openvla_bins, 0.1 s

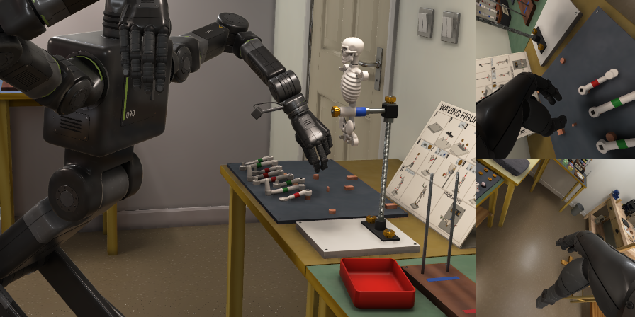R -129 -126 1215, -3 97 25, 9 26 -96, 96, tips 15 -12 123, 21 106 124, 4 106 125, -13 107 122, -28 104 102. L 206 14 2055, 28 81 51, -39 -39 83, 28, tips 15 -26 124, 23 -68 126, 6 -69 125, -10 -40 66, -22 -39 60. Base. Camera 617, 3 -97 -25

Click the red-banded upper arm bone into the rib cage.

128 128 128 128 128 128 255 128 128 128 128 128 128 128 128 128 128 128 128 128 128 128 123 126 141 124 123 132 74 128 128 128 128 128 128 128 128 128 128 128 128 128 128 128 128 128 128
